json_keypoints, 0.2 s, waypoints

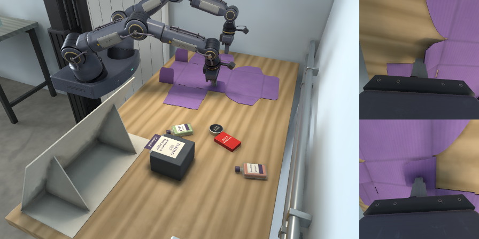R 667 15 791, 4 35 -94, 6 -94 -34, 0. L 650 298 816, 0 -6 -100, 6 -100 6, 0. Base. Camera 930 -1087 1459, -29 73 -62, 93 38 0
{"right": {"points": [662.4, -26.1, 903.7, 666.7, 24.8, 794.7, 668.0, 6.1, 787.8]}, "left": {"points": [649.9, 305.1, 935.6, 650.8, 288.5, 816.4, 649.5, 308.5, 815.3]}, "base": [0.0, 0.0, 0.000]}

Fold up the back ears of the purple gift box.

{"right": {"points": [662.3, -25.4, 901.1, 666.6, 25.8, 792.2, 667.9, 6.7, 785.2]}, "left": {"points": [650.8, 306.3, 948.6, 652.8, 270.2, 833.7, 651.6, 289.7, 829.3]}, "base": [0.1, 0.2, 0.000]}
